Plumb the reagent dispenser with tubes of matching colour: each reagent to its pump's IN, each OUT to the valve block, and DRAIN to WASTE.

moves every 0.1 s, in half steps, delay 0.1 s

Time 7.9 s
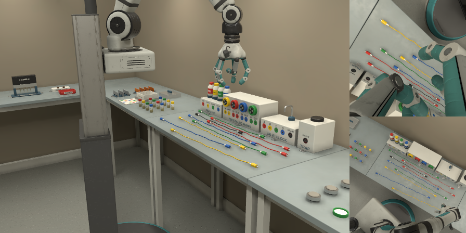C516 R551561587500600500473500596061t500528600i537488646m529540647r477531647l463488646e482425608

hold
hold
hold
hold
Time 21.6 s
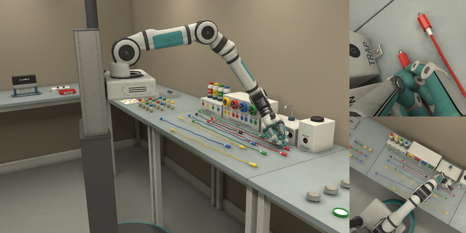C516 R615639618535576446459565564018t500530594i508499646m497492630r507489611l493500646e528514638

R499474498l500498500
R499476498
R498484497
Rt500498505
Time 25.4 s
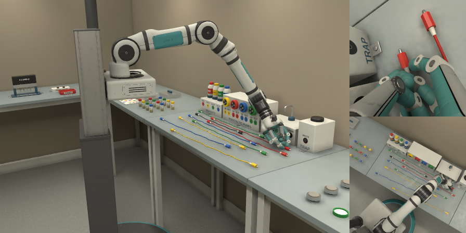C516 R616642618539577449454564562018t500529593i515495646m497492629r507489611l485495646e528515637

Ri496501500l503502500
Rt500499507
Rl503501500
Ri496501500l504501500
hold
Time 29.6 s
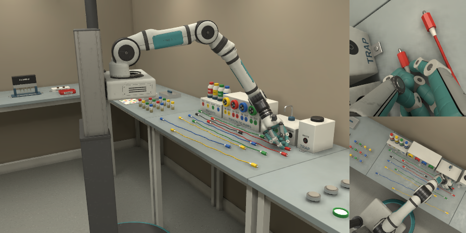C516 R616642617539577449454564562018t500530594i515498648m497492629r507489611l489495647e528514636

Ri503497500
Rt500498506i501498500m495496494l496500500
Ri500499499l496500500
Rt500498505m495496494l498500500
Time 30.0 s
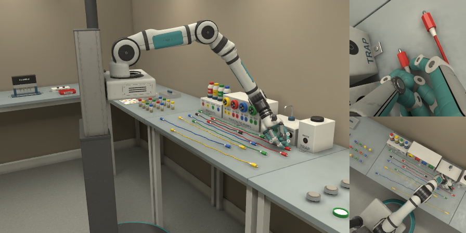C516 R616642617539577449454564562018t500530593i516495647m497492630r506489611l485495647e528514636

Ri499500499r503498493l499500499
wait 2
R497486499
R496474500t500498506
R488470512t500498507
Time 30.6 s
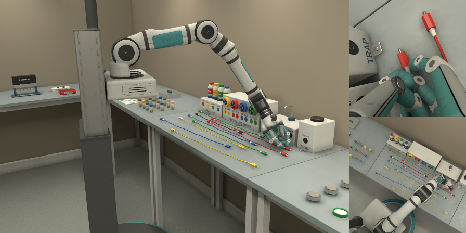C516 R616640618539577449454564562018t500530593i515495647m496492629r507489611l484495646e528512636

R482474520
R481484523
R484494516
R491498508t500498505
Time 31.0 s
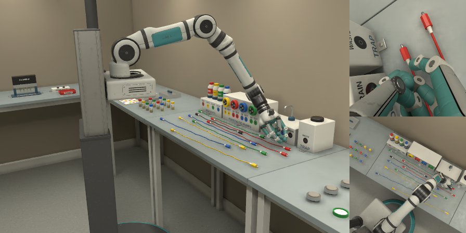C516 R612636622539577449454564562018t500530593i515495647m496492630r506489611l484495646e526508639

R497498502t500497505
hold
hold
R504504491t500498506
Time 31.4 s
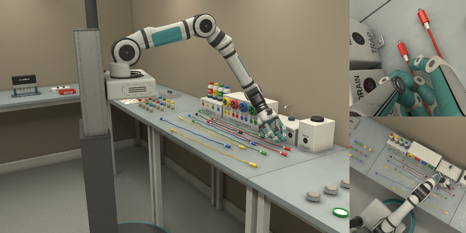C516 R612636622539577449454564562018t500529592i515495647m496492630r506489611l484495646e526508639

R512510481500502500500t500498507
R518518475500504500500
R518522475500504500500t500499507
R510522482
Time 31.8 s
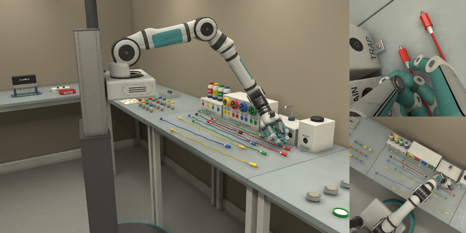C516 R616640618537577448455564563018t500530594i515495647m496492629r506489611l484495646e528513637

R504516491t500498506
R501508497499500498500t500497505
Rt500497505
Rt500497505
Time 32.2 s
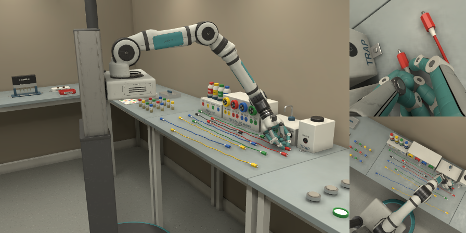C516 R616642617537576448455564562018t500530592i515495647m496492630r506489611l484495646e528516637

hold
Rt500498506i496501500l504501500
hold
Rt500499507
Ri496501500l504501500
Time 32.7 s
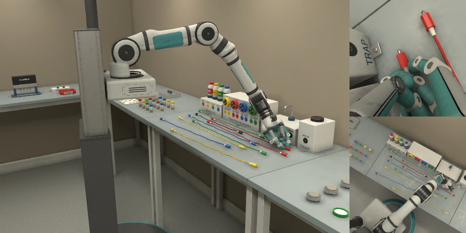C516 R616642617537577448455564562018t500530594i512496647m496492630r507489611l488496647e528516637

Rl504501500
Ri496501500
Rt500497505l504501500
Rt500497505i497501500
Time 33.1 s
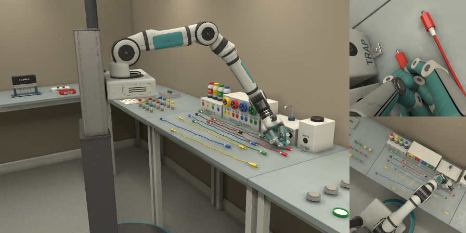C516 R616642617537576448455564562018t500530593i510497648m496492630r506489611l490497648e528516637

Ri495502499
Ri494502497l505502498
Ri494503496l506502497
Ri496502498l507503496
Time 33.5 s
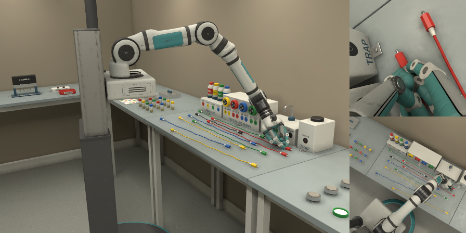C516 R616642617538576448455564562018t500530593i509497648m496492630r506489611l491497648e528516637

Rt500498507i497502498l507502496
R498500497i497501498
hold
R498498497l506500497
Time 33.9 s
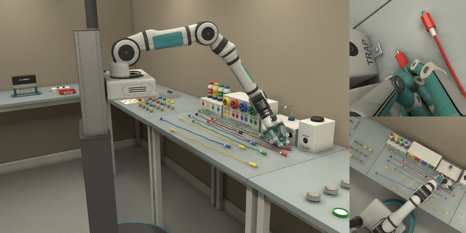C516 R616642617538576448455564562018t500530593i510498648m496492629r506489611l491498648e528516637

R498496497t500498505
R499494498
R499488498
R497484499
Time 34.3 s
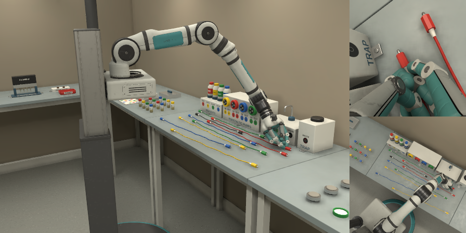C516 R616641617537577448455564562018t500530593i510498648m496492629r506489611l491498647e528515637

R497478499
R500474500
R499472498
R499476498
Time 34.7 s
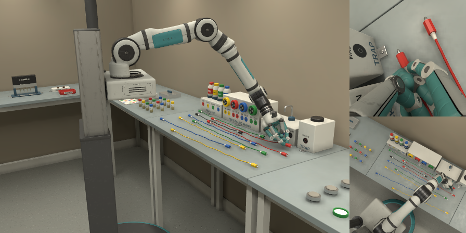C516 R616636617537577448455564562018t500530593i510498648m496492629r507489611l492498647e527511637

R499482498
hold
hold
hold
R492484510498494501500
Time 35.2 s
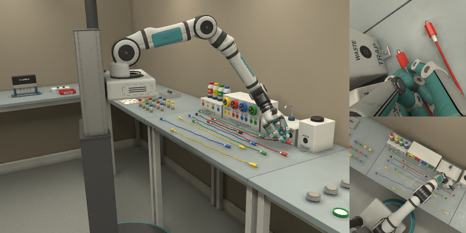C516 R616634617537577448455564562018t500530592i510498648m496492629r506489611l492498647e527509636

R479470524496484500500
R458472558492470502500
R436486587490460506500
R425494605489454509500
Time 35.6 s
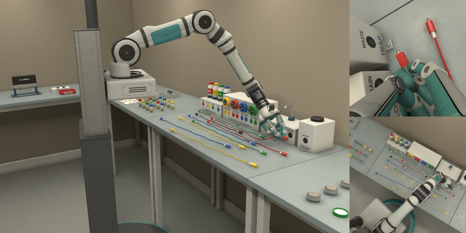C516 R608630629546575452443566548018t500530593i510498648m496492629r506489611l492498647e522500642

R421496610489452509500
R418496612491450508500
R417496610493450509500
R419498611495448508500l501500499
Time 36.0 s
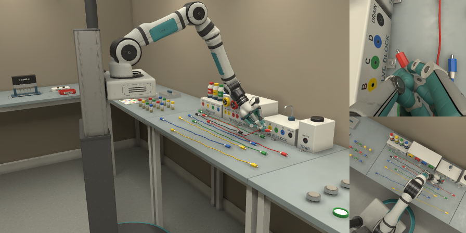C516 R592629654556575465426565519018t500530592i510498648m496492629r506489611l492498647e514492654

R421498610497448507500t500498505
R421498610499450505500l501499499
R421496610500450504500t500498506
R421496610500450504500l504499498
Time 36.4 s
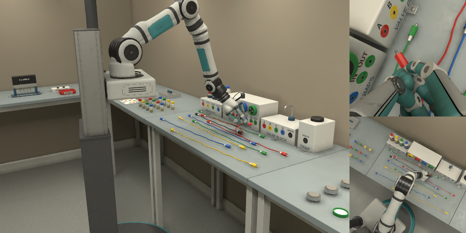C516 R576629679563577486422562489018t500530592i509497647m496492629r506489611l490497648e505487664

R421496610501450506500t500498507l506499497
R423496609503450505500t500498507l504500498
R432496605502452503500l501500499
R464504591503462501500l501501500
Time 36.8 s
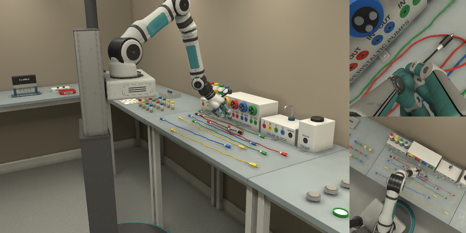C516 R561629700562578507428560465018t500530594i507498646m496492629r507489611l492497647e496484672

R498510575506472499500l500501500
R523514547506482499500t500498505
R531510525506492499500
R521504508
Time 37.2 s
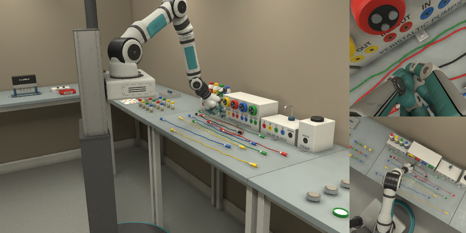C516 R561631715560578520436561454018t500530593i507498646m496492629r506489611l491498647e497489674

hold
Rt500498506
hold
Rt500498507i503498501l497498501
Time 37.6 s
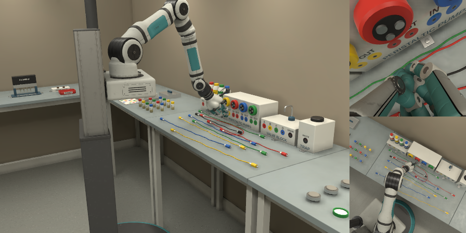C516 R563632715560577521436562454018t500530594i507498646m496492629r506489611l491498647e498489674

R499498498
Rl497498500
Ri504499501l496499501
Rt500498505l496499500
Rt500497505i504499501
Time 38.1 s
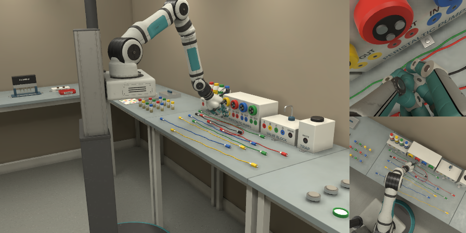C516 R563632716560577521436562454018t500530593i510496647m496492630r506489611l488496648e498489674

Ri504499500l496499500
Rl498499500
Rt500498506i504499500l499500499
Rt500498507i502499500
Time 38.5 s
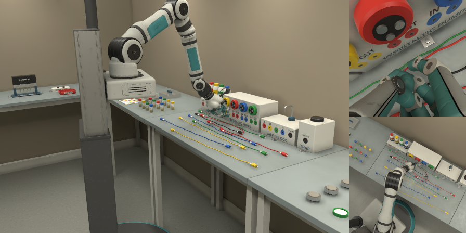C516 R563632716560577521436562454018t500529592i514495647m496492629r506489611l484495648e498489674

Rt500499507i501500499
Ri500500499
Rt500498506
R499496498500498500500t500498506m491491483r506494482
R501484497497492502500
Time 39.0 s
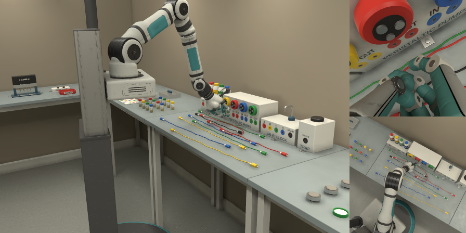C516 R563632716560577521436562454018t500530593i515495646m496492629r506489611l485495647e498489674

R501472495490484506500
R500462484483472510500m491491483
R500462469479460515500
R500476449477458520500
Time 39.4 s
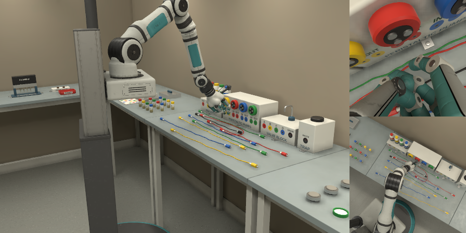C516 R563625713550584523443551436020t500531593i515495646m496490627r507488610l484495647e498482668

R499492436478458522500
R499500440483466519500
R499502456492476514500
R499500470496484509500
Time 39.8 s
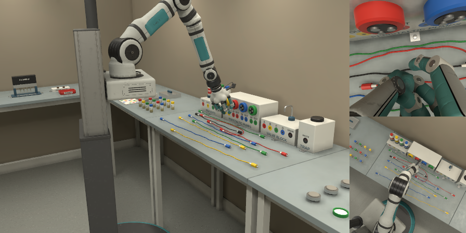C516 R563625702533592523455536419020t500530593i515495647m496490627r507488610l484495647e501478659

R498500473500486507500
R498500473500484507500
R497502472500484507500
R498502473498486508500
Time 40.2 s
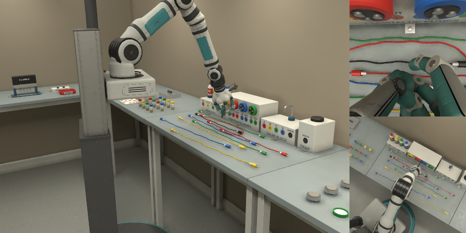C516 R562625697524594525463532413020t500531593i515495647m496490627r507488610l484495647e503478655

R499502463499480510500
R498502445503470512500
R499504431507462516500
R498506422515456517500
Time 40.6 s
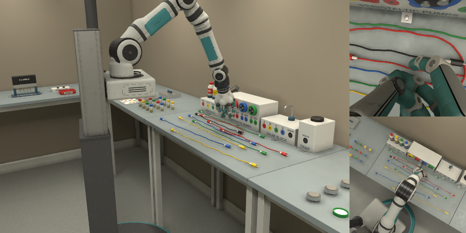C516 R562626688513595529476531408020t500530593i515495647m496490627r507488609l484495647e508479647

R498508418524452516500
R497516432530452512500
R496526454534452506500
R494530478533458501500
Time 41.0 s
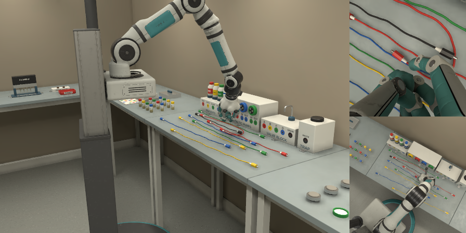C516 R561629674491588546504546411020t500531592i515495647m496490627r507488610l484495647e518487634

R495530496531466498500
R496526505524474497500
R495520508517482497500
R496510505508490498500
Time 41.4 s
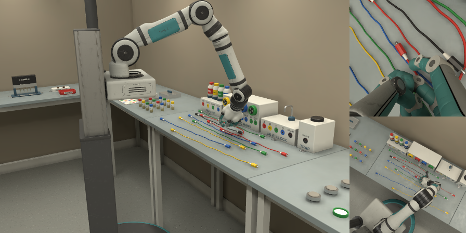C516 R559635674478577560525563427021t500531593i515495647m496490627r507488609l484495647e524497630

hold
R499498498502500499500
R499498498
hold
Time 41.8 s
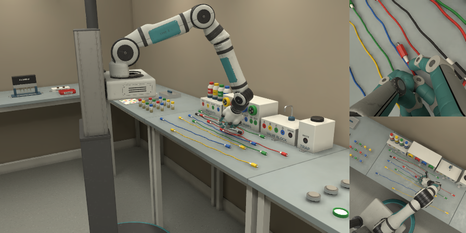C516 R559636674478576561527564428020t500531592i515495647m496490627r507488610l484495647e524498630

hold
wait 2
R498498501
hold
hold
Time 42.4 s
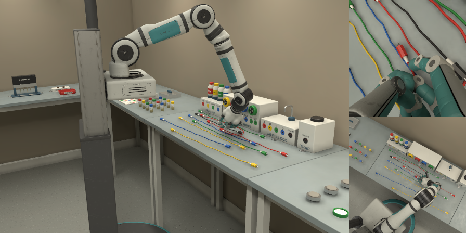C516 R559636675478577561527564428021t500531593i515495647m496490627r507488609l484495647e524498630

hold
hold
R492510507t500497506m494497494r503498493
R486520515
R485528518498502501500
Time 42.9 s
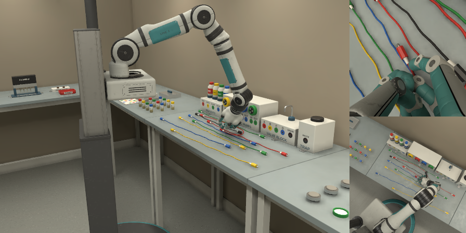C516 R558639677478577560526564428019t500530592i515495647m496491628r507488610l484495647e525500631

R490526515t500498507m495497493r503498493
R497516514m495497493
R500506512t500498508m495497494
R500500507
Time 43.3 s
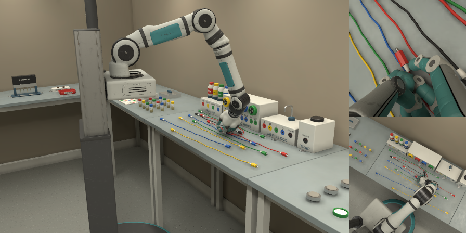C516 R557642680478577560525564427019t500530593i515495647m496491628r507488610l484495647e525503634

R499498503
hold
Rt500497506r503498493
Rt500497506i496501500l504501500
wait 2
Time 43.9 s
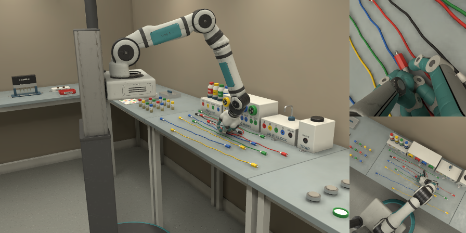C516 R557642680478577560525564427019t500530592i513496647m496491629r507489611l486496647e525503634

Ri496501500l504501500
Rl504501500
Rt500498508i497501500
Ri497501500l504501500
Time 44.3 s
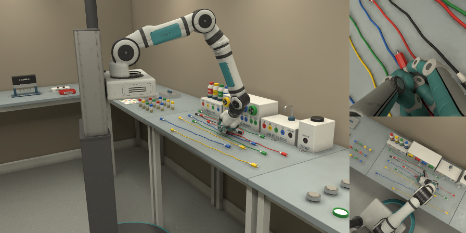C516 R557642680478577560525564427019t500530592i511496647m496491629r507488610l489496647e525503634

Ri497501499
Ri497501499l504502499
Rt500497506i496501499l506502498
Rt500497505r503498493l507503496
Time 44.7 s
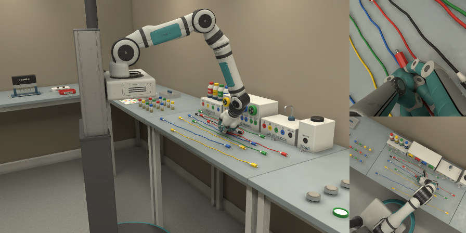C516 R557642680478577560525564427019t500530592i510497648m496491629r506489611l491497648e525503634

Rl506503497
Ri494501497l503502498
hold
hold
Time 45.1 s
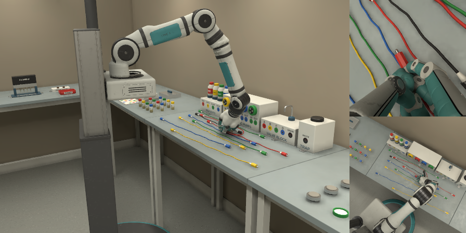C516 R557642680478577560525564428019t500530592i509497648m496491629r507488610l491497648e525503634

R497498499
R497496499
R497492499
R499488498
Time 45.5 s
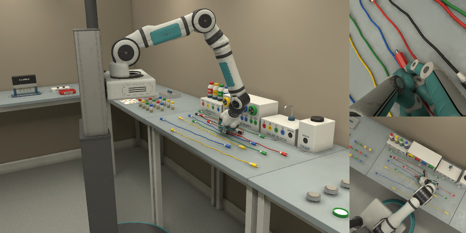C516 R557642680478577560525564427019t500529592i509498648m496491629r507488610l491498648e525502634

R499484498t500498507i498500499l502499499
R499478498t500498507i498499499l502497499
R499474498l502496499
R499474498i499498499l502496499
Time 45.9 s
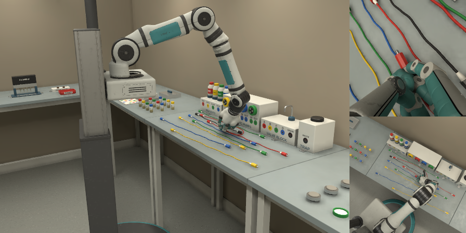C516 R557637680479577560526564427019t500530591i509497648m496491629r507488611l490496648e524499634

R497476499t500498507i498499499l503497498
R499484498i498500498l504500497
hold
hold
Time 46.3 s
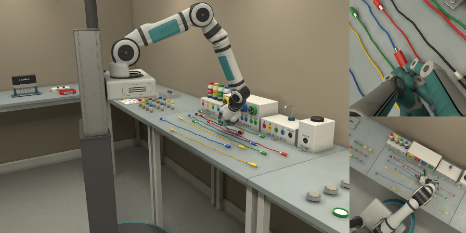C516 R557634680478577560526564427019t500530593i510496648m496491629r507488610l491494647e523496634

hold
R499506498
R499516498
R499522498
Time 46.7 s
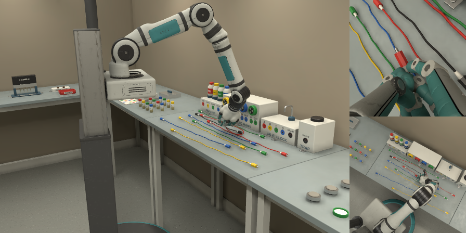C516 R557636680478577560525564427019t500530592i510496647m496491629r507489611l491495647e524498634

R499522498
R497520499
R497516499
R499508498
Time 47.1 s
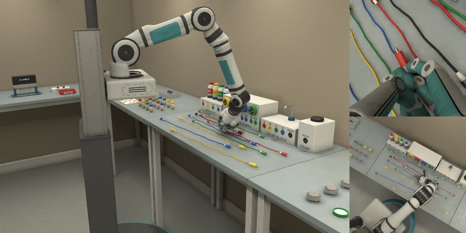C516 R557640680478577560525564428019t500530592i510496647m496491629r507489611l491495647e525502634

hold
hold
hold
Rt500498507i504499500l496499500
Rt500498506
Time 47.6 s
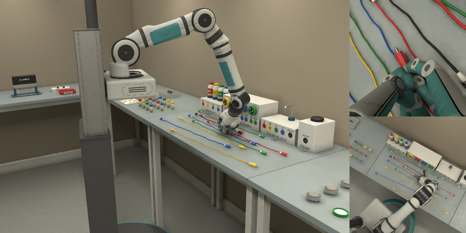C516 R557641680478577560525564427019t500530592i510496647m496491629r507489611l491495647e525502634

hold
Ri504499501l496500501
Ri502499500l497501500
Rt500498507
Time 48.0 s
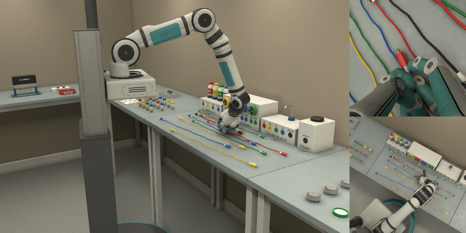C516 R557641680478577560525564427019t500530592i514495647m496491629r507489611l487494647e525502634

hold
Rt500498508
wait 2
R499486498
R500476496t500497506
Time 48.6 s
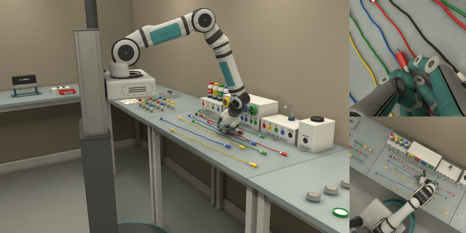C516 R557640680478577560525564427019t500531593i515495647m496492629r506489611l485495647e525501634

R504470484t500497505
R507474473
R509484472
R507494477t500498507
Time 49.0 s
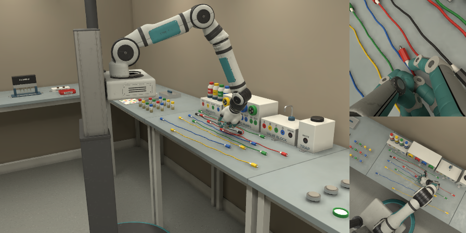C516 R559636676479577560525564427019t500530592i515495647m496491629r507489611l485495647e524498631

R505498485
Rt500498508
R499498498
hold
R497500502
